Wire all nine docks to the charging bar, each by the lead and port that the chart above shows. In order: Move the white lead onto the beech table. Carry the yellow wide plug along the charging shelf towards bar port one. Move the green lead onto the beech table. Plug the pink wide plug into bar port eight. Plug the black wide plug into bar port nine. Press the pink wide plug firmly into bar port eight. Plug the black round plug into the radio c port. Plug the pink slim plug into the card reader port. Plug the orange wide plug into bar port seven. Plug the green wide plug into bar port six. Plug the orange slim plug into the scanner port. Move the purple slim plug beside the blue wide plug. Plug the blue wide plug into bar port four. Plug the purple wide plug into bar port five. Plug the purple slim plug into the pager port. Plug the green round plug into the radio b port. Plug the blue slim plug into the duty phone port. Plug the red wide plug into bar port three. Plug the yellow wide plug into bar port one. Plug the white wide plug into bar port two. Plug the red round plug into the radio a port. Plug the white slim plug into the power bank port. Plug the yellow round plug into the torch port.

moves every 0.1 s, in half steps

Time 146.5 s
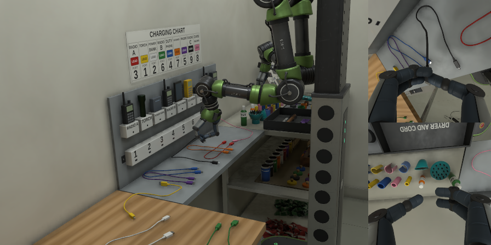C515 R606601804480597511452500412021t500480630i512518631m488518631e637571705 L511626643464592487585538537000t500506623i512496625m488484634e598570615

L476394521479608547500t500490495i500505498m500521486
L478400523474608540500
L478402523469608535500i500504499
L480402521461608531500i500504499m500523485
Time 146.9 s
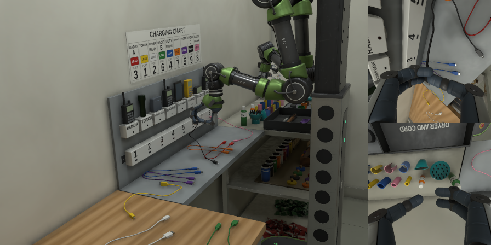C515 R606601804480597511452500412021t500480630i512518631m488518631e637571705 L507608647439579508576560476000t500505623i512497625m488483635e603569610

L482402520455606528500t500492496
L484400520448604525500t500491496
L484396522444600524500t500491495i500504498m500523484
L484392520435594522500
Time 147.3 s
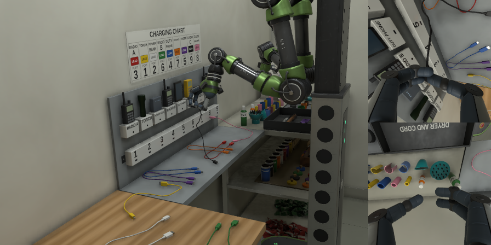C515 R606601804480597511452500412021t500480630i512518631m488518631e637571705 L503588652438574526527551418000t500505623i512498625m488484636e600569608

L484392520425588522500t500491495
L486392519412576520500
L490392519404564520500
R504500501 L492380520403552516500
